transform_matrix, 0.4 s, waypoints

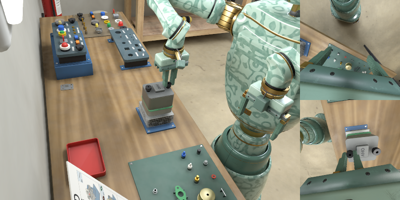R 416 -188 175, -1 -1 -100, 98 -18 0, 19. L 339 138 198, 0 -1 -100, 0 100 -1, 110. Base. Camera 957 372 740, -48 -59 -65, -80 59 6
right matrix: 0.176 0.984 -0.006 0.416 0.984 -0.176 -0.012 -0.188 -0.013 -0.004 -1.000 0.175; gripper: 0.019
left matrix: -1.000 -0.001 0.001 0.339 -0.001 1.000 -0.008 0.138 -0.001 -0.008 -1.000 0.198; gripper: 0.110
base: 0.000 0.000 0.000

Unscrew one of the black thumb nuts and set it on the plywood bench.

right matrix: -0.646 0.763 -0.008 0.417 0.763 0.646 -0.016 -0.188 -0.007 -0.016 -1.000 0.175; gripper: 0.000
left matrix: -1.000 -0.001 -0.002 0.339 -0.001 1.000 0.001 0.138 0.002 0.001 -1.000 0.198
